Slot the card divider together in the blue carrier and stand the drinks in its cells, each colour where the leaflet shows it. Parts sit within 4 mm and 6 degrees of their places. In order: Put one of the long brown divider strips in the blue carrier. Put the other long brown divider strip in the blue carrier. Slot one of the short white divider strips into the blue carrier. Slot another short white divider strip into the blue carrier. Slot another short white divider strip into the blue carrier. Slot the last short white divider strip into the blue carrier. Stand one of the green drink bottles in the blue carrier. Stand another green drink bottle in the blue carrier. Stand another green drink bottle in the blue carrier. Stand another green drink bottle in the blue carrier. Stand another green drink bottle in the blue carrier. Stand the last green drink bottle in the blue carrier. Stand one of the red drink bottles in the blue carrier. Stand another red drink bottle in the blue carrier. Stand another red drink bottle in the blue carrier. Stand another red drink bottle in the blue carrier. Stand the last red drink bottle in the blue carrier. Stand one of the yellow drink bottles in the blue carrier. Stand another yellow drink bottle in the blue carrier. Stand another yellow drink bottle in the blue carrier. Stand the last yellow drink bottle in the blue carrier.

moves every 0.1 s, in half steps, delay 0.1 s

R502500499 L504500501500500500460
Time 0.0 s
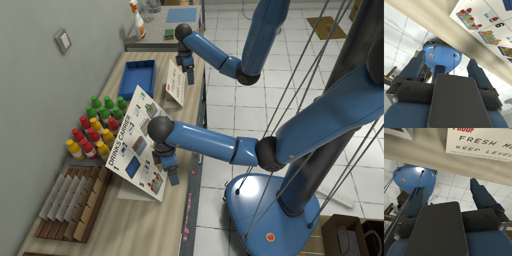C550 R478692494500600500472500596094e545657452 L464692363500600500472500596094e545647349

L504500492500500500460
R503502501 L505500479500502500460
L508500457499508503500
L510500433499516504500
L511500424499524504460
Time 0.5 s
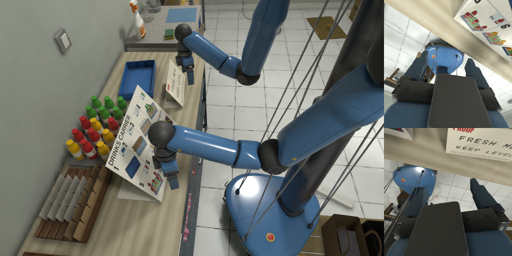C550 R478692494500600500472500596094e545657452 L465692356499600500476500597076e546648347

L510500428498530507460
L508500433499534509466
L507500438499534509500
L507500442499534509500
L507500442499536509500
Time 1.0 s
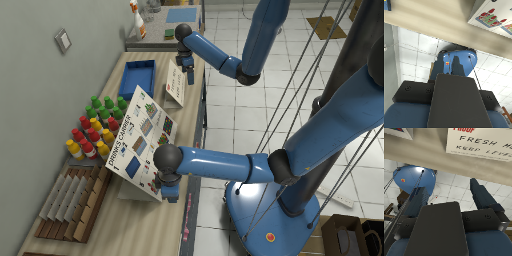C550 R478692493500600500472500596094e545657452 L466691337492600501506500600020e552651340

L508500440500536506500
L506500440501534508500
L507500442501534508500
L509502442503536508500
L509502443503536508500
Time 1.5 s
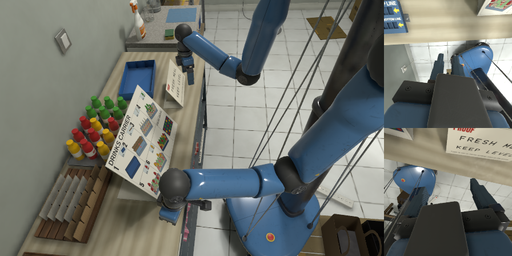C550 R478692493500600500472500596094e545657452 L468691321486599506539500592020e555652335

L509502443503534508500
L507504442505534507500
L509504442505536507500
L509504443504536505500
L509504443504534505500
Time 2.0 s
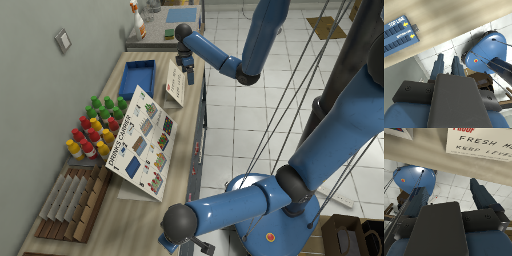C550 R478692493500600500472500596094e545657452 L469692304483597516567500574020e555651328

L511506441505534507500
L512508438506534506500
L512512432506532504500
L511514424503526503500
L510512433501516502500
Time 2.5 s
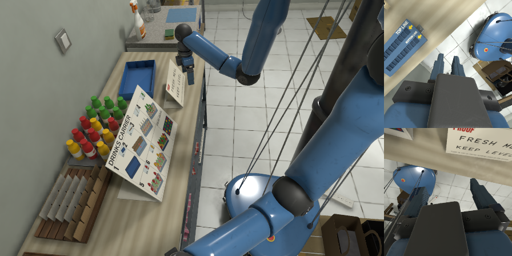C550 R478692494500600500472500596094e545657452 L472694287485595526587500550020e551647317

L509510454
L506506476
hold
L504498501
L505500502500500500500
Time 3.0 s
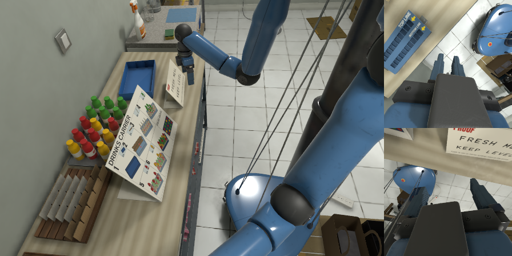C550 R478692493500600500472500596094e545657452 L473696278486595527589500546020e548644311

L503500501
B501500498
B505501491
B510502482
R501502502 L501502502 B516503473
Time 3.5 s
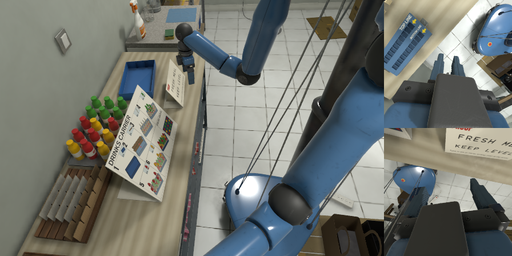C550 R479692495500600500473500596094e545657452 L470696279486595527590500544020e546644311

B520503465
B524504458
B527504453
B530505448
B531505444
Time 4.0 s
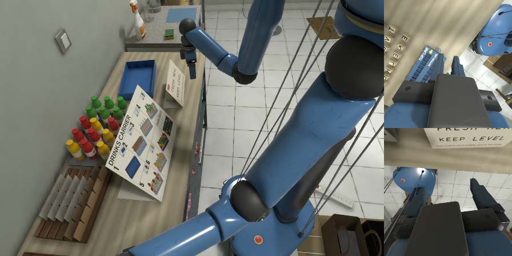C550 R484692506500600500489500599094e541657453 L441696294490595529595500530020e523644313

B531505441
B533504441
B534504441
B533504443
B531505446
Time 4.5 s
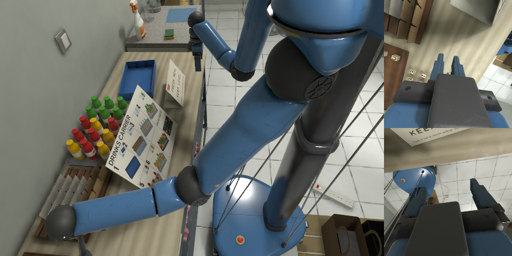C550 R493692520500600500511500599094e537657457 L404697323498595531600500508020e487642323

B528504452
B524504457
B520503464
B516503471
B512502479
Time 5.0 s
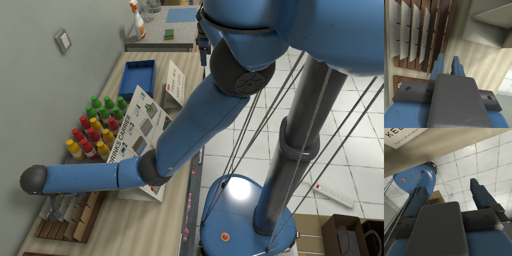C550 R503692530500600500527500596094e535657460 L382696350503595530600500491020e462642337

B507501488
hold
hold
hold
hold
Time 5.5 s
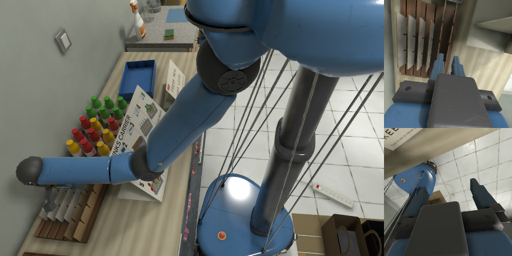C550 R504692531500600500530500595094e534657461 L379696356504595530599500488020e456642341

hold
hold
E505501
E526503
E558506
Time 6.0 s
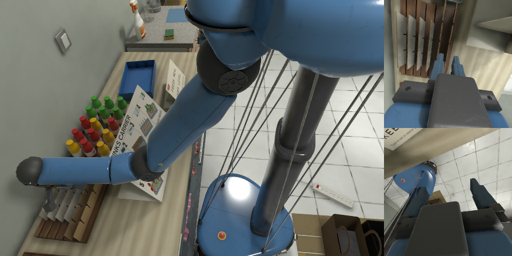C550 R504692531500600500530500595094e534657461 L378697356504595530599500488020e456642341

E589510
E606512
E604512
E582509
E549506
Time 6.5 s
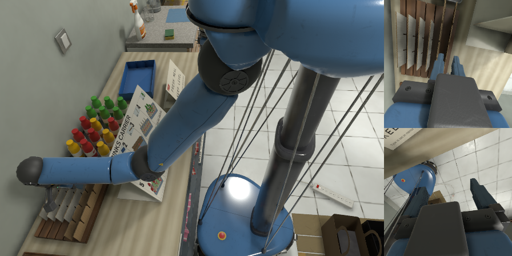C550 R504692531500600500530500595094e534657461 L379696356503595530599500488020e456642341

hold
hold
hold
hold
hold
hold
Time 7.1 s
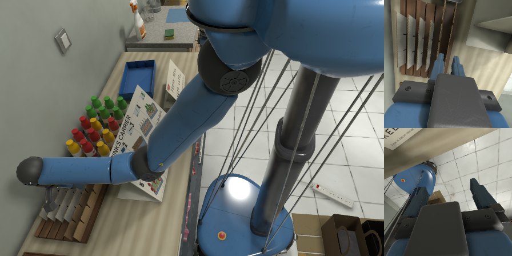C550 R504692531500600500530500595094e534657461 L379696356503595530599500488020e456642341

L506500504500502500500
L509500508
L510502509500502500500
L510502509
hold
L503500501
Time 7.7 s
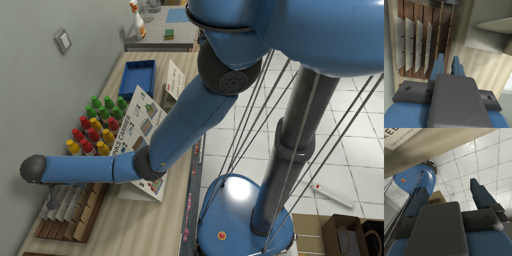C550 R504692531500600500530500595094e534657461 L380697357504595530599500486020e458643342

hold
hold
R500504500 L500504500
R500516500e500516500 L500516500e498516501
R500532500e500534500 L500532500e498534501
R500544500e500544500 L500544500e500542500
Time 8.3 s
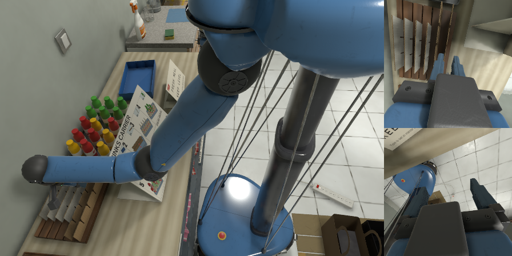C550 R504694531500600500530500595094e534658461 L381698358504595530599500487020e458644342

R500550500e501542497 L500552500e500542500
R500548500e501542497 L500548500e500540500
R502542499e500540500 L502540499e500540500
R502538499e500540500 L502536499e498540501
R502532499e500540500 L502532499e498540501
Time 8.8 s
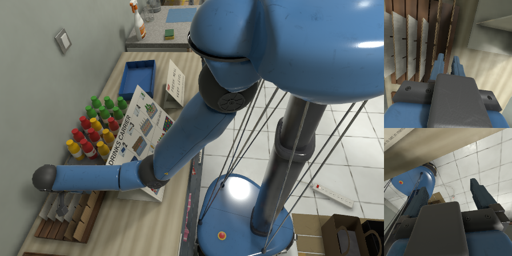C550 R504706531500600500530500595094e534669460 L381711358504595530599500486020e458656342

R500520500e499536503 L500520500e498534501
hold
hold
hold
L502502499
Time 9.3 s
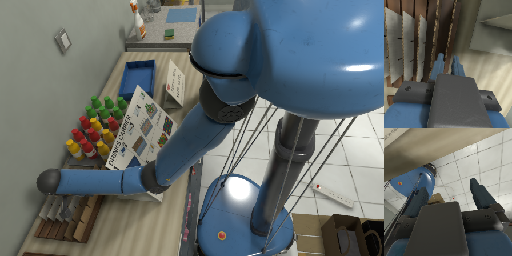C550 R504711531500600500530500595094e534676461 L381716358504595530599500487020e458663342

hold
L498508501
L494522502
L494538502
L496550501
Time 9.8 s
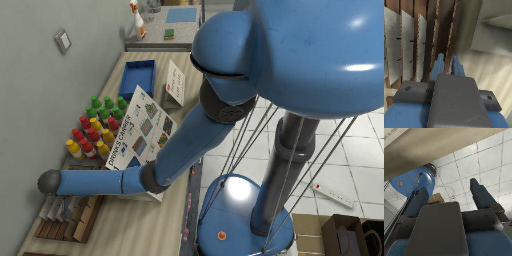C550 R504711531500600500530500595094e534676461 L380718358504595530599500487020e458662342

L498548501500500500479
L499534498
L499518498
L500508500
hold
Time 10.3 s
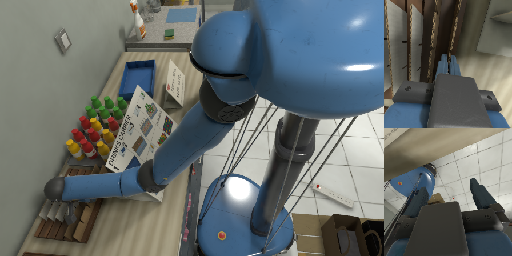C550 R504711531500600500530500595094e534676461 L379728358504595530599500486007e456661342

hold
hold
L502482499
L502456499
L497426499
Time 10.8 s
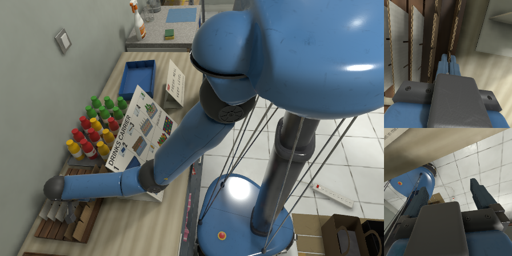C550 R504711531500600500530500595094e534676461 L380726358504595530599500486006e457662342

L497408497
L492404494499494498500
L489414491499488498500
L486434490500478500500
L484454491500470500500
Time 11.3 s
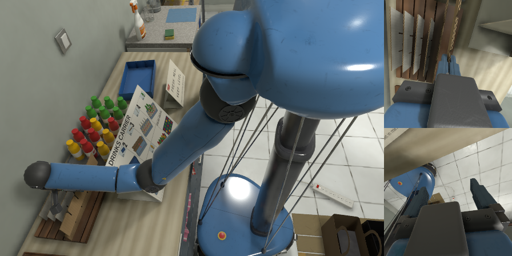C550 R504711531500600500530500595094e534676461 L377702356502595530600500493006e455660342

L485464493500466500500
L484466491500466500500
L483468489499466498500
L481468488497466499500
L478472484498466501500
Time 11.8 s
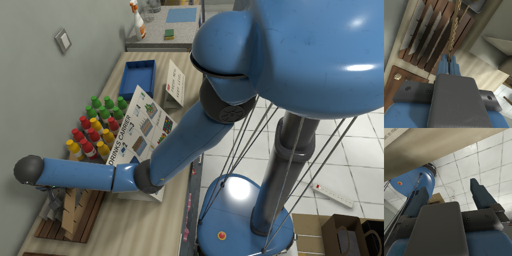C550 R504711531500600500530500595094e534676461 L373693354493596529597499526006e454659341

L475476481500466500500
L471478478499466498500
L469484477497468499500
L472494480498478501500
L477500482501488502500
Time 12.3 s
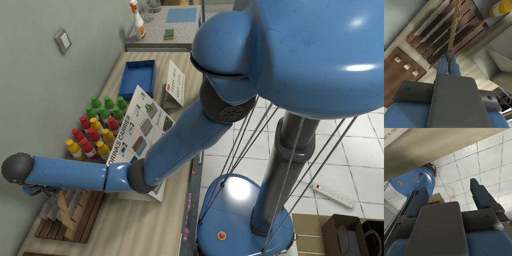C550 R504711531500600500530500595094e534676461 L365687348485596524584499554006e450656340

L488502489
hold
hold
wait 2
B499499499
B499494491
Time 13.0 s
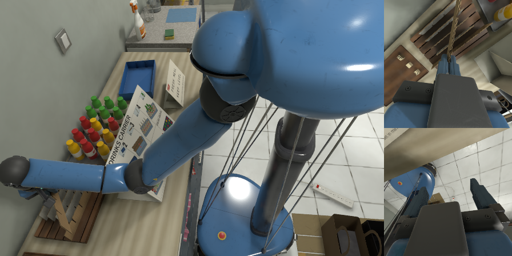C550 R504711531500600500530500595094e534676461 L363687346484596524582500557006e448655339

B497485477
B495475460
B493466447
B492460438
B491457434
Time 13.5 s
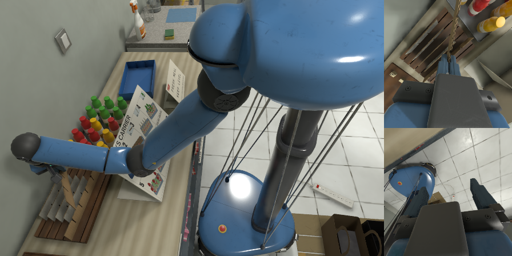C550 R525711542501600501541499591094e547676470 L364688374487596526588499547006e448655358

B491458433
L501498495500500500500 B492462438
B493468447
B495475459
B497485474
